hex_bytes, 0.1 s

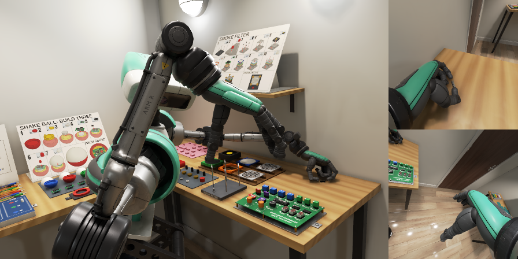R 73 159 501, 0 100 -1, 100 0 7, 96, tips 15 -12 123, 21 106 124, 4 106 125, -13 107 122, -28 104 102. L 459 484 1059, -7 83 -55, -98 3 18, 14, tips 17 -26 106, 17 -68 107, 6 -43 74, -10 -40 66, -21 -39 60. Base. Camera 486, -2 21 98, 100 9 0

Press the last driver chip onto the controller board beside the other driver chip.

800800800800800800000800800800800800800800800800800800800800800800800800800800800800DA5800800800800800800800800800800800800800800800800800800
